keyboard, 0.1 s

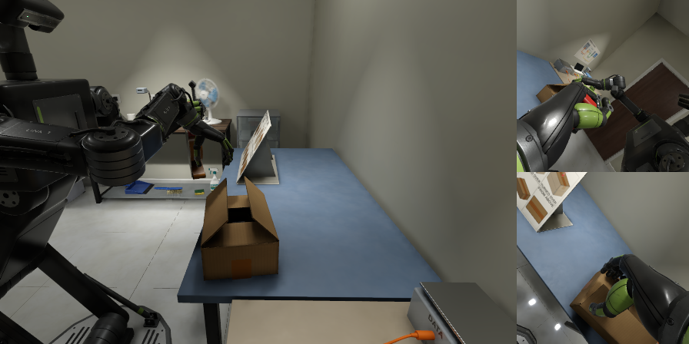R -144 281 802, -1 100 -1, 93 1 37, 66, tips 15 6 124, 21 87 125, 4 87 125, -12 88 121, -27 90 109. L -292 149 1016, -54 -2 -84, -84 12 53, 0, tips 36 -63 103, 19 -37 73, 5 -35 73, -9 -31 71, -22 -29 69. Base. Camera 498, 0 37 93, 100 0 0

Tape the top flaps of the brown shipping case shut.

L> f1 s1
